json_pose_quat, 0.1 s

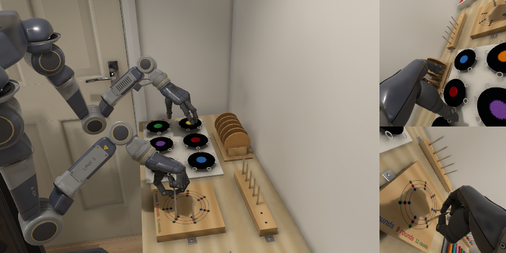R 450 -165 89, 10 -44 -90, 100 4 9, 0, tips 17 36 106, 19 52 108, 7 45 66, -10 41 60, -22 41 54. L 515 209 130, 19 -1 -98, -69 71 -14, 96, tips 15 12 123, 23 -106 124, 6 -106 125, -10 -40 66, -21 -39 60. Base. Camera 402 -830 704, 12 86 -50, 99 -15 -3
{"right": {"position": [0.450, -0.165, 0.089], "rotation": [0.191, 0.681, 0.696, -0.126], "gripper": 0.000, "thumb": [0.017, 0.036, 0.106], "index": [0.019, 0.052, 0.108], "middle": [0.007, 0.045, 0.066], "ring": [-0.010, 0.041, 0.060], "little": [-0.022, 0.041, 0.054]}, "left": {"position": [0.515, 0.209, 0.130], "rotation": [0.085, -0.382, 0.919, -0.043], "gripper": 0.096, "thumb": [0.015, 0.012, 0.123], "index": [0.023, -0.106, 0.124], "middle": [0.006, -0.106, 0.125], "ring": [-0.010, -0.040, 0.066], "little": [-0.021, -0.039, 0.060]}, "base": [0.000, 0.000, 0.000]}

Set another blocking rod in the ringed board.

{"right": {"position": [0.450, -0.166, 0.086], "rotation": [0.192, 0.680, 0.696, -0.125], "thumb": [0.017, 0.039, 0.105], "index": [0.020, 0.049, 0.106], "little": [-0.021, 0.041, 0.053]}, "left": {"ring": [-0.010, -0.039, 0.067]}}
